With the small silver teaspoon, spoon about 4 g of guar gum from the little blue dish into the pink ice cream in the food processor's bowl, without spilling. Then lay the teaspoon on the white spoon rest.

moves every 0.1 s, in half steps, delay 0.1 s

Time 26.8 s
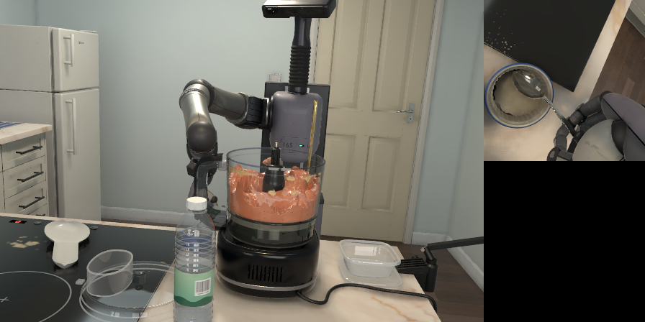C512 R485590501558579482435559548000t514533590i516543591m506537557r492535551e469523572

hold
hold
hold
hold
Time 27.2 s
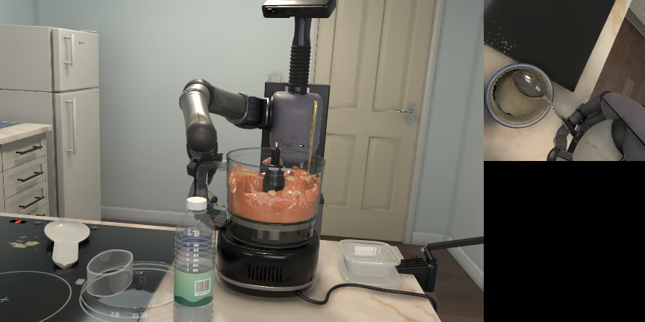C512 R485590501558579482435559548000t514533590i516543591m506537557r492535551e469523572

hold
hold
hold
hold
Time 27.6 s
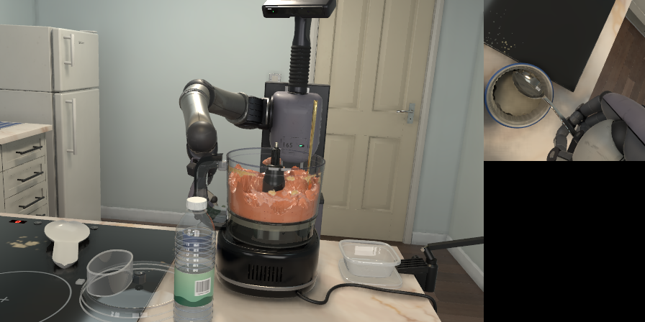C512 R485590501558579482435559548000t514533590i516543591m506537557r492535551e469523572

hold
hold
hold
hold
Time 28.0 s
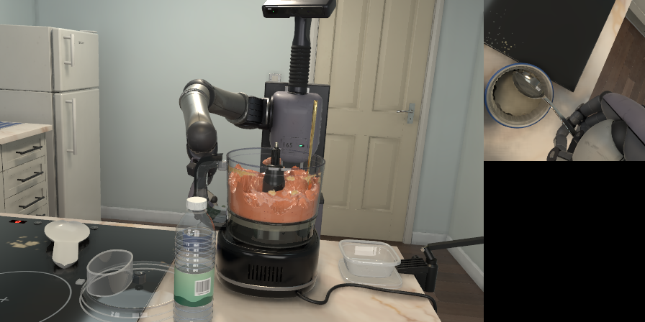C512 R485590501558579482435559548000t514533590i516543591m506537557r492535551e469523572

hold
hold
hold
hold
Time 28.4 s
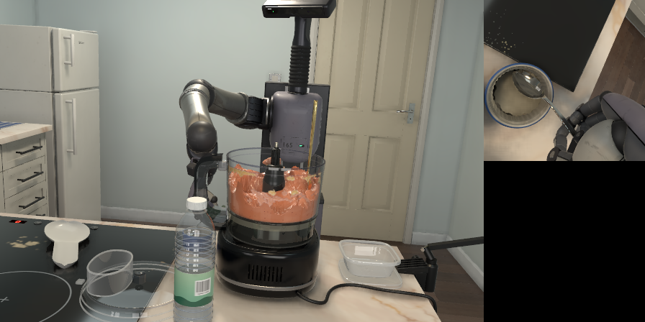C512 R485590501558579482435559548000t514533590i516543591m506537557r492535551e469523572

hold
hold
hold
hold
